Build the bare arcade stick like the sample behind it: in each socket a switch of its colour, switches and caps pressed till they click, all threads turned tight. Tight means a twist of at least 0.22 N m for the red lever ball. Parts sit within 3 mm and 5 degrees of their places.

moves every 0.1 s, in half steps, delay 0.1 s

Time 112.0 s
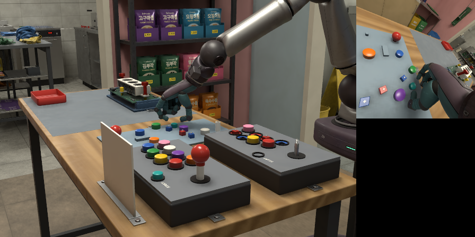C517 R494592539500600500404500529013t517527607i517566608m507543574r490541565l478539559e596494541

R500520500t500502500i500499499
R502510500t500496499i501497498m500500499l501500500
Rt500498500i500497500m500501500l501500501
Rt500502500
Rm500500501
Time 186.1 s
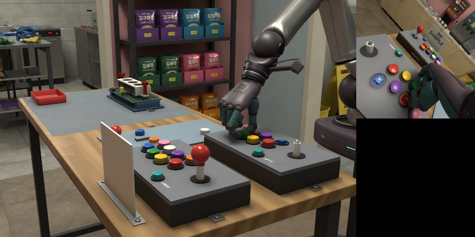C517 R535584479500600500427500432013t517526607i517564608m506543573r490541565l478540558e605490558

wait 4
Ri500499500
Rt500499500i500501500
Rt500496501i500503500
Rt499494500i499505500
Rt499495501i499508499m500500501l500500501
Rt499496499i499505499r500500501
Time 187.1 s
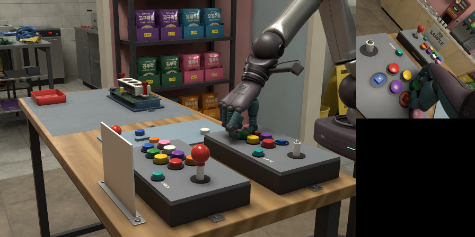C517 R535584479500600500427500432020t516521607i517568608m506544573r490541565l478540558e605490558

Rt500497500m500500501
Rm500500501l501499501
Rt502499500
R500494500
R500482500e501502510
R497470495t501500500e501502510
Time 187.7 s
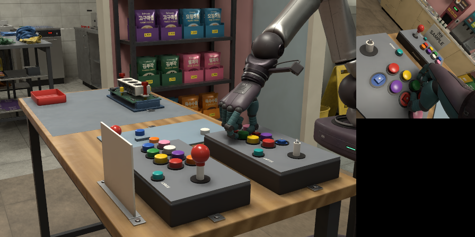C517 R535584479500600500427500432025t517518606i517572608m506543574r490541566l479539560e605490558

R486470488t499503500e490504503
R477480476
R477494478
R484506486
R495518495t500501500
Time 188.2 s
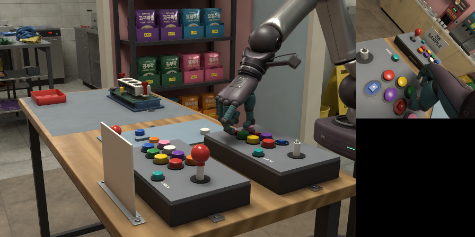C517 R532580476500600500427500432022t516521606i517572608m506543574r490541566l479539560e602491558

R500526500
R504532501
R504540503
R502538502t501499502
R502538502t502498503
